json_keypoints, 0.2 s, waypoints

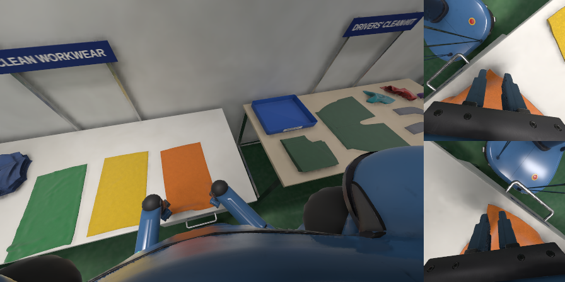R 288 -89 883, 0 0 -100, -74 68 0, 18. L 284 194 884, 0 0 -100, 75 67 0, 29. Base. Head -12 55. Camera 100 -15 1751, 56 -12 -82, -21 -98 0
{"right": {"points": [288.0, -89.4, 1003.3, 302.3, -102.1, 883.4, 274.6, -76.5, 883.3]}, "left": {"points": [285.1, 193.5, 1004.0, 302.8, 210.5, 884.0, 266.2, 177.7, 884.0]}, "base": [0.0, 0.0, 0.000], "head": [-0.211, 0.961]}

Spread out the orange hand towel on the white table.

{"right": {"points": [296.5, -89.1, 989.9, 309.4, -100.4, 869.9, 284.6, -77.5, 869.8]}, "left": {"points": [291.1, 179.5, 990.9, 303.6, 191.9, 870.9, 277.2, 168.3, 870.9]}, "base": [0.0, 0.1, 0.000]}
